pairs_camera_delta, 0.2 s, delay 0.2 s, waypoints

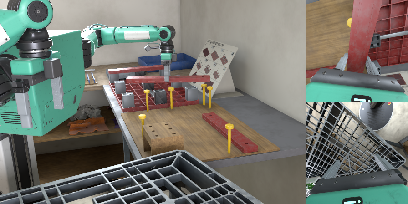R -231 22 774, 4 95 29, 29 -29 91, 110. L 70 -118 1748, 4 96 29, 14 -29 95, 55. Base. Camera 576, -4 -95 -29

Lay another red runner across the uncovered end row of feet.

R: position x=+0 y=+1 z=-1 rotation rx=+0.0 ry=+0.0 rz=-0.1 | L: position x=-26 y=-4 z=+49 rotation rx=-0.3 ry=-15.8 rz=-4.9 grip=-10 | base forward=+0 left=+0 turn_left=+0.0
